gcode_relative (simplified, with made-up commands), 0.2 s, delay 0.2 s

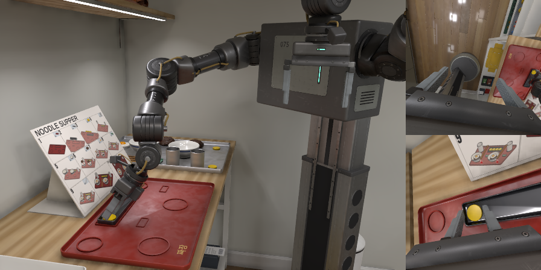R 670 -201 831, 51 -23 -83, -68 -70 -22, 42. L 359 237 1206, 0 0 -100, 66 -75 0, 110. Base. Camera 979 697 1324, -56 -79 -26, -82 57 2

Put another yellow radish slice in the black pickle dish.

T1 G91 G1 X0.0 Y0.1 Z12.7 A0.2 B0.0 C0.0 S42.1
